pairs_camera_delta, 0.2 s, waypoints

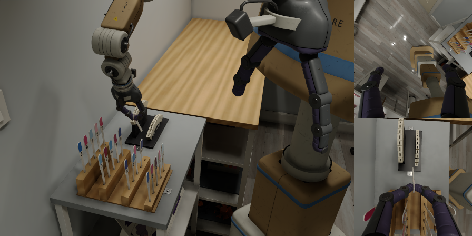R -140 -5 1121, 10 61 79, 96 15 -24, 0, tips 0 -5 145, 0 8 146. L 127 -9 446, -2 84 54, -50 -48 72, 126, tips 0 75 146, 0 -74 147. Base. Camera 770, 2 -84 -54

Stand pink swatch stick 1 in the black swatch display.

R: position x=+4 y=+8 z=+22 thumb thumb_x=+0 thumb_y=+14 thumb_z=-7 index index_x=+0 index_y=-21 index_z=-11 | L: position x=+0 y=+0 z=+0 rotation rx=+0.0 ry=+0.0 rz=+0.0 | base forward=+0 left=+0 turn_left=+0.1
